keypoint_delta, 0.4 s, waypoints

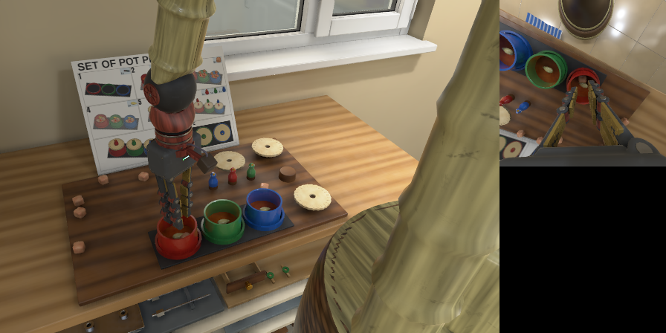R -114 541 563, -1 100 1, -58 0 -81, 24. Base. Camera 651, 3 59 80, 100 -6 0

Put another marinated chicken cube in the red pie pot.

R429482497516499499487499501 B500500500
